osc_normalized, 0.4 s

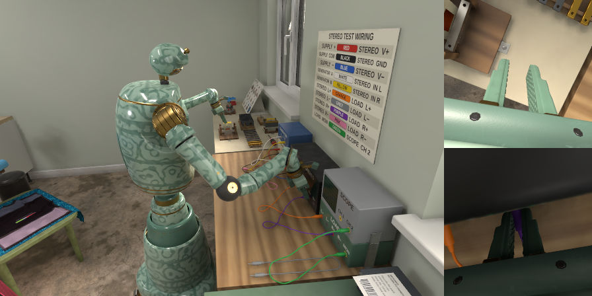R 593 -303 44, 39 -8 -92, -19 -98 0, 11. L 442 505 161, 39 1 -92, 1 -100 -1, 23. Base. Camera 59 -1135 707, 19 89 -41, 97 -24 -7

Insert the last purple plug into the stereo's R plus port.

[-0.030, 0.008, 0.001, 0.000, 0.000, 0.000, 1.00, -0.001, 0.002, -0.001, 0.000, 0.000, 0.000, 0.58, -0.002, 0.000, 0.000]
